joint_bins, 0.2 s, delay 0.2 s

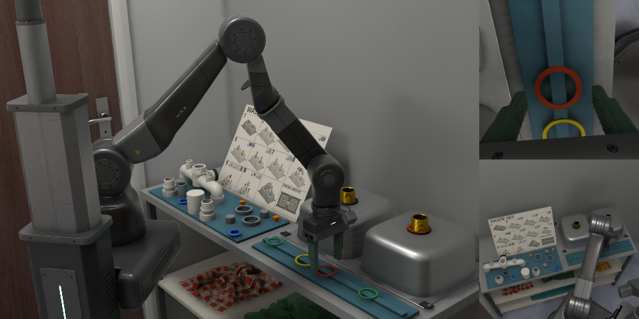R joints 72 56 87 0 37 -122, 157 -503 50, 0 0 -100, -77 64 0, 69. Torso joints 470. Base. Camera -1185 -648 781, 91 24 -33, 24 -97 -5

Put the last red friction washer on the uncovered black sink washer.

128 133 127 128 124 128 159 128 128 128 128
